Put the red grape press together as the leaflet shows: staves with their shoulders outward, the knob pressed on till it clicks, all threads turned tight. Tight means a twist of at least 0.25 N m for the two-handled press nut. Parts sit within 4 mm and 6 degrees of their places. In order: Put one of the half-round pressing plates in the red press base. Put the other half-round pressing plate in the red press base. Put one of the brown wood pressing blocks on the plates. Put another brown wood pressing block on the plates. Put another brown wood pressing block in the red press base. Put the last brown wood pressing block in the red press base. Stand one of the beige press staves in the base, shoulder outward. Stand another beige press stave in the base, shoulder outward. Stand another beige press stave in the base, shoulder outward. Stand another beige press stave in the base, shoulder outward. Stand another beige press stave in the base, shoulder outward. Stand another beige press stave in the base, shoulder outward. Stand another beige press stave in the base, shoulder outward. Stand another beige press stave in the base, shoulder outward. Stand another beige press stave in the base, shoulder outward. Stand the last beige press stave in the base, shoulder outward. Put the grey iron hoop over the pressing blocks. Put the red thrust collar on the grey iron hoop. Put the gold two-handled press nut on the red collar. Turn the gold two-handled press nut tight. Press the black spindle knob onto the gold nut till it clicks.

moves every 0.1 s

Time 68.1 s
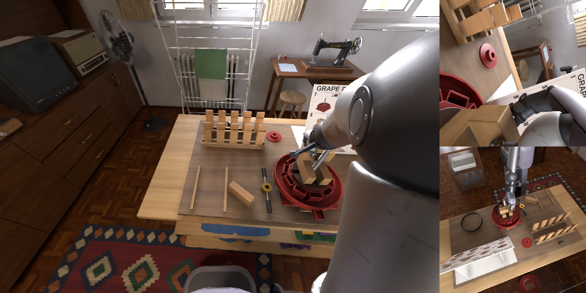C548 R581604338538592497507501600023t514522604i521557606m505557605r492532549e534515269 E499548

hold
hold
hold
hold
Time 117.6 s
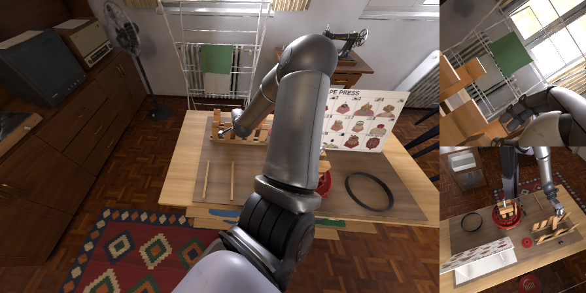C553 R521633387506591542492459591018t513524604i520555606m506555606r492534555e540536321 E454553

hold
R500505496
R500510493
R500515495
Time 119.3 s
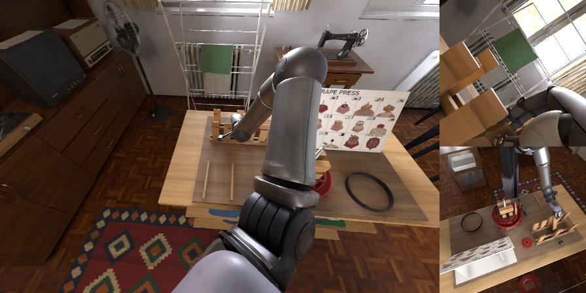C553 R521640387506591541493460591006t513529605i521547606m505548606r492534555e541542325 E454553

Rt500502499i499499499m500498499
Rt501507497i498498498m500497498r500500499
Rt502512496i498496498m500494497r500500497
Rt502513496i499495498
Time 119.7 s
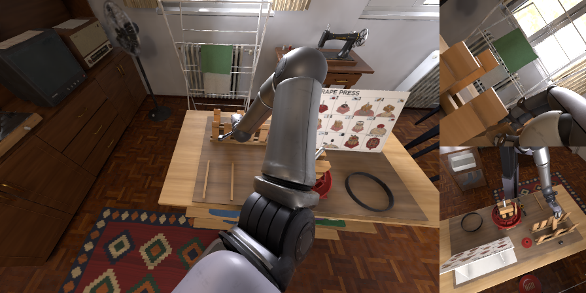C553 R521640387506591540493460591005t513530604i520547605m506548605r492534553e541542325 E454553

R500499499i499494498m499494497
Rt501511497r500498499
Rt501513495
Rr500498499
Rr500498500
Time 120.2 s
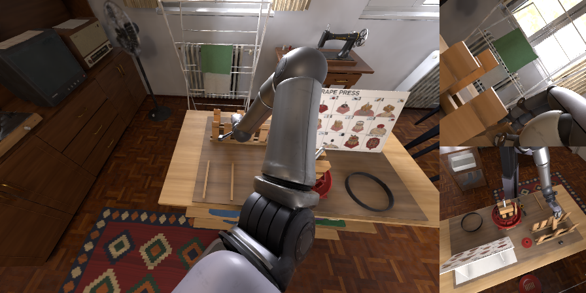C553 R521640387506591540493460591004t513531604i520547605m505548605r492532552e541542325 E454553

hold
Rr500499501
Rr500499501
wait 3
R499491499
R500482500
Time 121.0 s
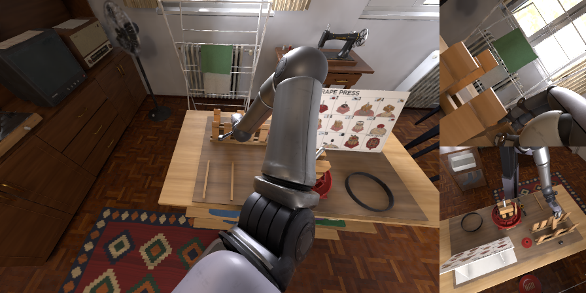C553 R521639387506591540493460591004t513531604i520547605m505548605r492530553e541542324 E454553

R505470503497502503500
R512460507492506507500
R521447512486513514500
R528436515481520519500
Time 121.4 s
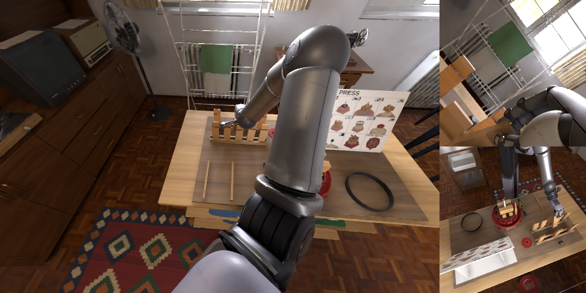C553 R525627390500595531503469595004t513531604i520548605m505548605r492530553e541532318 E454553

R532431512479527522500
R531431508479533522500
R528438500480537518500
R524448494480539514500
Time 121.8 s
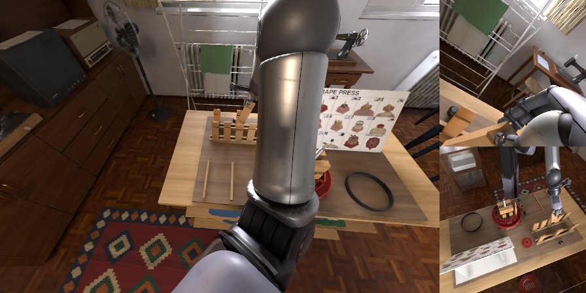C553 R536607392485598511542496591004t513531604i520548605m505548605r492530553e524520308 E454553

R523463486480540509500
R526477479480542505500
R532492473481544501500
R536503470482545498500
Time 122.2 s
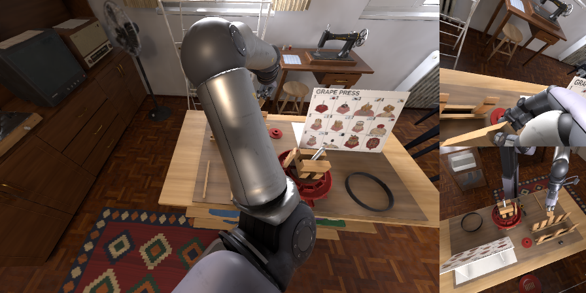C553 R545600385480598498577517562004t513531604i520548605m505548605r492530553e500528309 E454553

R538511468485545496500
R538515469487546495500
R537517470490546493500
R536517471492546491500
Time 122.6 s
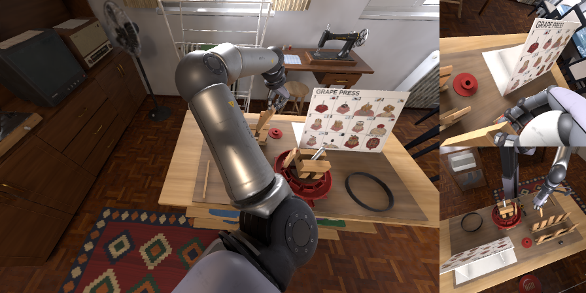C553 R556605376482598494597518514004t513531604i520548605m505548605r492530553e494540316 E454553

R534517472494546489500
R532517473495546488500
R531517475496545486500
R530518475495545485500e514545523
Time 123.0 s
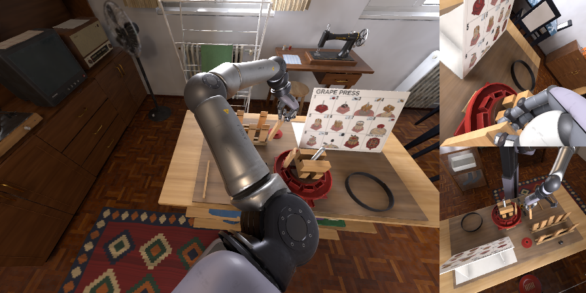C553 R567611368493600494593505464004t513531604i520548605m505548605r492530553e495553323 E454553

R529518476495544483500e518547522
R528518476494542483500
R526517477493537484500
R523516478493531486500
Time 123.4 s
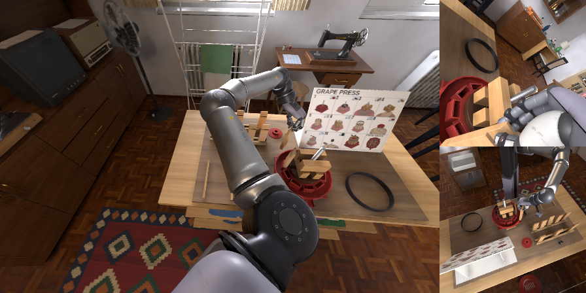C553 R575616361505599489571489430004t513531604i520548605m505548605r492530553e501567330 E454553

R518512482494523489500
R513509486496516493500
R507504491498509496500
R503502495
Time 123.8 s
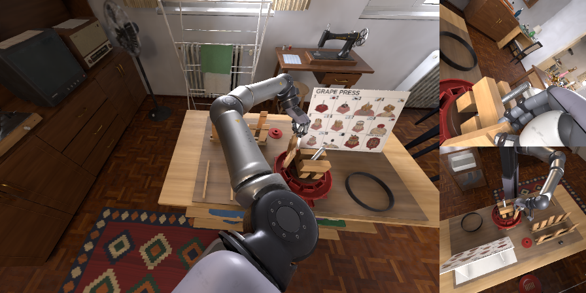C553 R580619356512598482552478418004t513531604i520548605m505548605r492530553e506573332 E454553

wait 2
R500499499
hold
R500500498
R501501497499500499500
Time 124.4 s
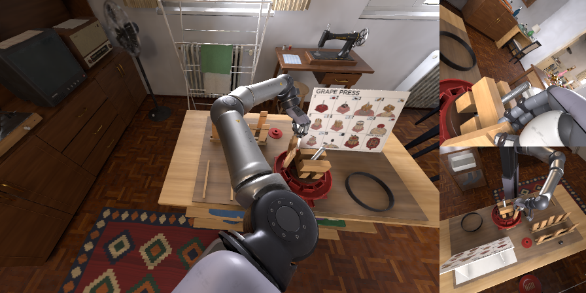C553 R581620356512597481551478417004t513531604i520548605m505548605r492530553e507573332 E454553

R502503496498501499500
R502504496
R503505496498501499500
R502505496498500499500
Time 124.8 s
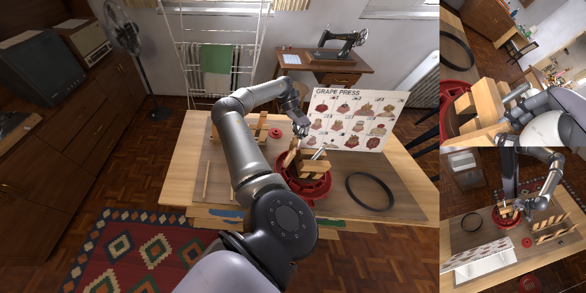C553 R582621355513597479550476417004t513531604i520548605m505548605r492530553e507575333 E454553

R501505497
R499504498
R497502499
R495501500
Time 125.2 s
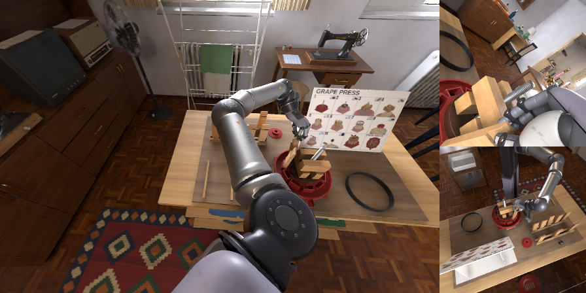C553 R582623354513597478550474418004t513531604i520548605m505548605r492530553e508576333 E454553

R494500500
R497500499501501501500
R501500497502501503500
R504500495503501505500
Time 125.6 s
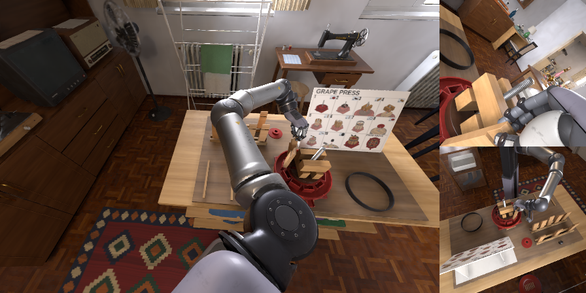C553 R581623355512597478550475417004t513531604i520548605m505548605r492530553e507575332 E454553

R506500494504500506500
R506500494504500506500
R506501494504500505500
R506502495504500505500
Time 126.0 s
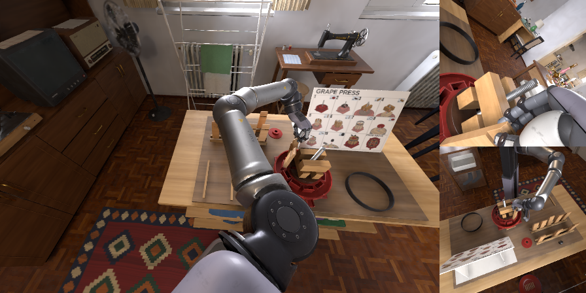C553 R583624353506598482551482416004t513531604i520548605m505548605r492530553e509573333 E454553

R506502495503500504500
R506503495503500504500
R506503495503500504500
R506503495503500504500
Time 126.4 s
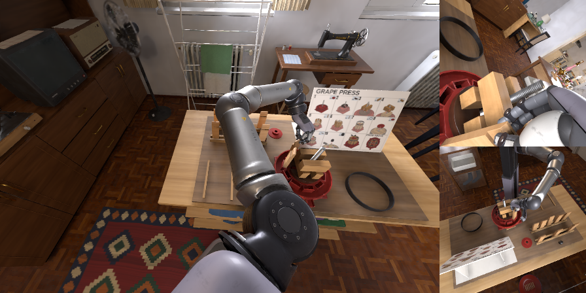C553 R584625352501599486552487416004t513531604i520548605m505548605r492530553e511571333 E454553

R505504496503500504500
R504505496
R503506497502500502500
R503506497501500502500
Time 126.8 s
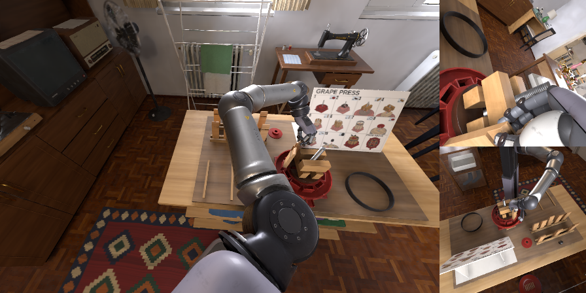C553 R586627351498599488552491415004t513531604i520548605m505548605r492530553e512570334 E454553

R502505497501500502500
hold
hold
R500500499
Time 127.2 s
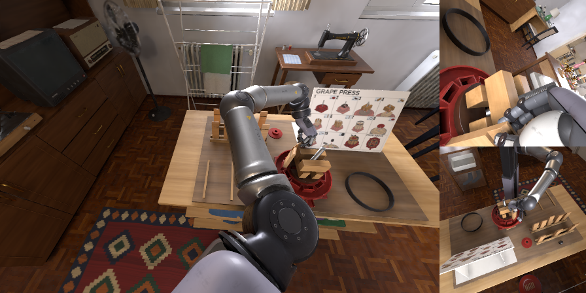C553 R587628351496599489553493415004t513531604i520548605m505548605r492530553e513570334 E454553

hold
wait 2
R500498499t501506498i499497499m500497499
R500497499t501500500i500499500m500499500
R500496499t500499500i500502500m500502500
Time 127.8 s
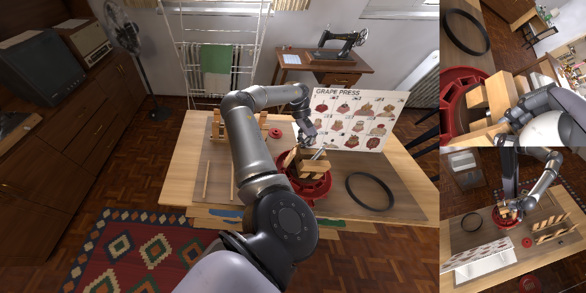C553 R587628351496599489552493415006t513529604i520548606m505548606r492530553e513570334 E454553

R499495499t500498500i500503500m500503500
R499492499t500497500i500504500m500504500e499501500
R498487500500499500500t500495500i500505500m500505500r500501501
R491483505501493500500t500497500r500502502
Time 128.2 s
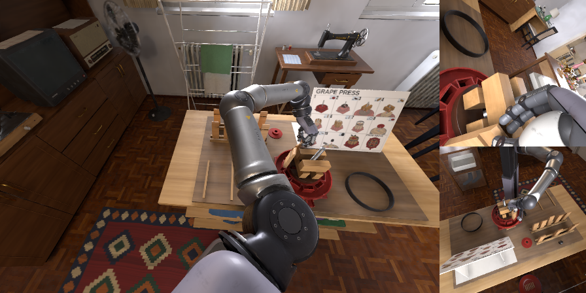C553 R587626351496599489553493415015t513526604i520553606m505553605r492530554e513570334 E454553

R482482511501485500500t500498500r500503502
R468484521502474500500
R457489528503465501500r500502501
R449494534504459502500
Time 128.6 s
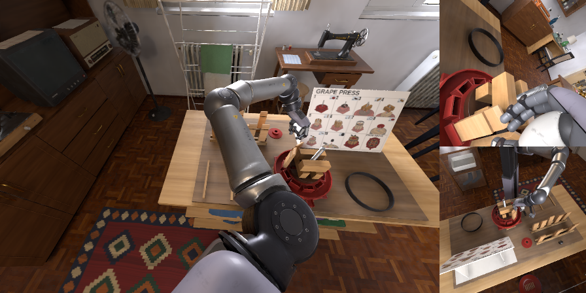C553 R577621358498600491575495434017t513525604i520554606m505555605r492533555e503566331 E454553

R445499537504456502500
R444502539503455503500e457491475
R443504539503454503500
R443504539502454504500
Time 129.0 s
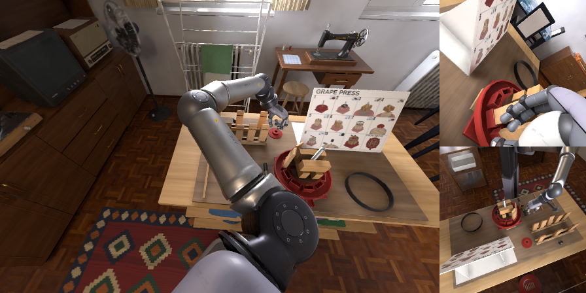C553 R559622371499600494597500478017t513525604i520554606m505555605r492534556e489563323 E454553

R443505539502454504500
R444505539502454505500
R444505540502454505500
R443504540501454505500
